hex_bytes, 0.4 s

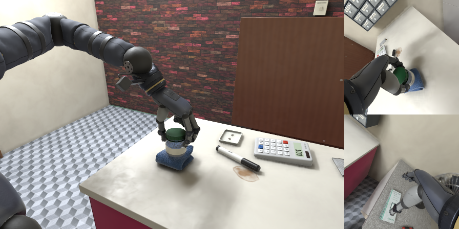R -77 137 50, 0 100 0, 86 0 -51, 96, tips 15 -12 123, 21 106 124, 4 106 125, -13 107 122, -28 104 102. L 3 312 536, 0 100 1, -93 -1 37, 47, tips 15 -14 124, 24 -76 125, 6 -77 125, -10 -42 56, -22 -41 51. Camera 376, -1 41 91, 100 2 0

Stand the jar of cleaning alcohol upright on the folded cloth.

8008008008008008000008008008008008008008008008008008008008008008007FD7FD88C800800800AA4800800800800800800800800800800800800800800800
